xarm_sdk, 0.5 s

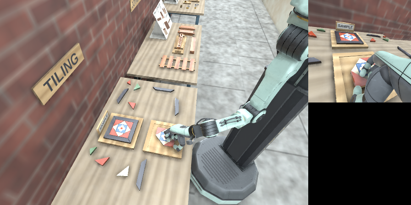R 536 -108 22, 34 5 -94, 15 -99 0, 18, tips 23 30 129, 23 80 131, 8 53 77, -13 52 68. Base. Camera 861 267 894, -34 -59 -74, -87 50 0
arm.set_servo_cartesian([536.4, -108.1, 22.0, -180.0, -20.0, 8.7])
arm.set_gripper_position(131)
arm.move_thumb(22.7, 30.1, 129.5)
arm.move_index(23.2, 80.3, 131.1)
arm.move_middle(8.2, 53.5, 76.6)
arm.move_ring(-13.4, 51.9, 67.9)
base.move(0.0, 0.0, 0.0)

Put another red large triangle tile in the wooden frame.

arm.set_servo_cartesian([536.5, -108.0, 20.6, -179.9, -20.0, 8.6])
arm.set_gripper_position(155)
arm.move_thumb(22.8, 27.9, 129.5)
arm.move_index(23.2, 82.4, 131.6)
arm.move_middle(8.2, 53.5, 76.5)
arm.move_ring(-13.3, 52.0, 67.9)
base.move(0.1, 0.0, 0.0)
